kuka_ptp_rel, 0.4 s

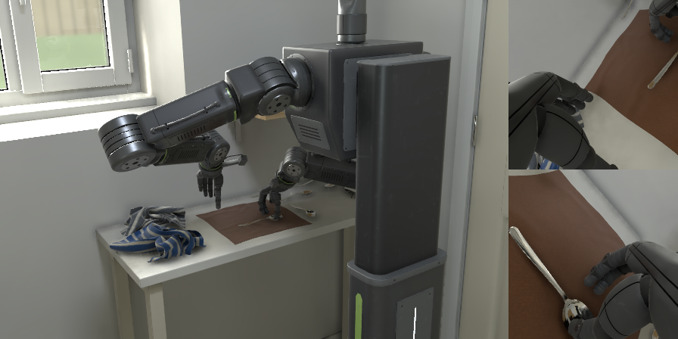R joints 7 13 -47 108 -10 -75 43, 414 -13 821, 0 0 -100, 99 14 0, 36, tips 13 15 105, 20 63 105, 5 64 105, -8 34 55, -18 33 48. L joints 39 71 -75 138 22 -56 59, 371 191 922, 0 0 -100, -93 37 -1, 81, tips 13 10 103, 18 -89 104, 3 -90 105, -11 -90 102, -24 -88 86. Torso joints 801. Base. Camera -875 835 1420, 82 -50 -29, -53 -85 -3

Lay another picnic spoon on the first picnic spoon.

R: PTP_REL {A1 0.34, A2 -0.16, A3 0.20, A4 1.68, A5 0.36, A6 -1.95, A7 -0.59}
R: GRIP(38.2)
R: SET_thumb({thumb_x -0.1, thumb_y -1.1, thumb_z 0.0})
R: SET_index({index_x 0.0, index_y 1.1, index_z 0.0})
R: SET_middle({middle_x 0.0, middle_y 0.9, middle_z 0.0})
R: SET_ring({ring_x 0.0, ring_y 0.0, ring_z 1.3})
R: SET_little({little_x 0.4, little_y -0.1, little_z 1.8})
